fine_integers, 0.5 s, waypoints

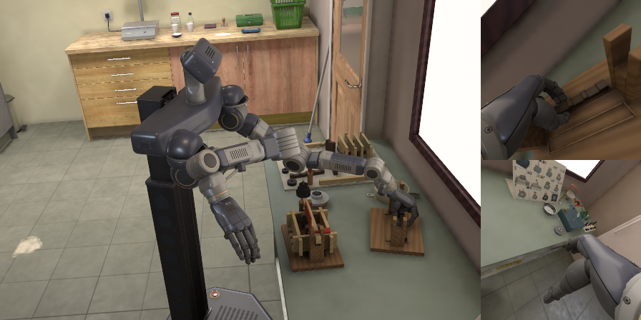R 322 -441 1118, 0 0 -100, 85 -53 0, 96, tips 15 -12 123, 21 106 124, 4 106 125, -13 107 122, -28 104 102. L 741 180 823, 3 -6 -100, -100 -8 -2, 24, tips 15 -27 124, 24 -66 126, 6 -66 125, -10 -41 63, -22 -39 58. Base. Camera 676 -1363 1908, -30 83 -48, 95 31 -7
32169,-44058,111829,27461,15222,48,9600,1496,-1204,12306,2110,10565,12424,396,10633,12532,-1254,10668,12163,-2813,10436,10223,74125,18038,82275,22856,-21112,1010,2394,1504,-2721,12441,2377,-6613,12567,622,-6617,12532,-1025,-4073,6265,-2181,-3903,5769,0,0,0

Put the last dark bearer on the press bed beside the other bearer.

32186,-44072,111821,27464,15223,51,9600,1492,-1200,12307,2112,10562,12425,393,10631,12533,-1256,10666,12164,-2815,10434,10224,73036,17535,83864,22751,-21213,1001,2415,1522,-2731,12447,2378,-6533,12561,622,-6537,12526,-1025,-4073,6465,-2075,-3905,5928,-1,7,-3
